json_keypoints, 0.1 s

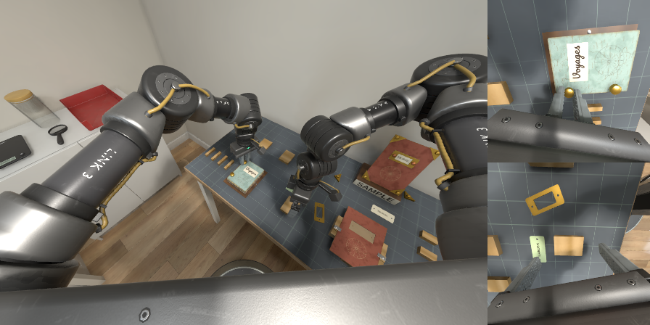R 366 -202 72, 0 0 -100, -88 47 0, 110. L 577 -35 41, 0 0 -100, -50 87 0, 17. Base. Camera 125 -5 607, 62 -4 -79, -6 -100 0
{"right": {"points": [366.3, -201.8, 192.5, 423.7, -232.2, 72.5, 308.9, -171.3, 72.5]}, "left": {"points": [576.6, -35.5, 160.7, 567.8, -18.9, 40.7, 586.4, -51.3, 40.7]}, "base": [0.0, 0.0, 0.000]}

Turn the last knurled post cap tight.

{"right": {"points": [366.1, -201.8, 192.3, 423.6, -232.2, 72.3, 308.7, -171.3, 72.3]}, "left": {"points": [576.7, -34.9, 160.5, 553.8, -21.9, 40.5, 599.1, -48.2, 40.4]}, "base": [-0.1, 0.0, 0.000]}
